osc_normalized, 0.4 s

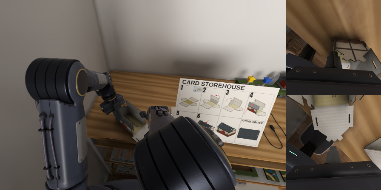R 331 -21 38, -1 -2 -100, 79 -61 0, 0. L 437 178 62, -22 -27 -94, 79 -61 -1, 2. Base. Camera 52 9 654, 69 7 -72, 11 -99 0

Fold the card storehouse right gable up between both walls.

[0.029, 0.052, -0.142, 0.000, 0.000, 0.000, 1.00, 0.000, 0.000, 0.000, 0.000, 0.000, 0.000, 1.00, 0.000, 0.000, 0.000]
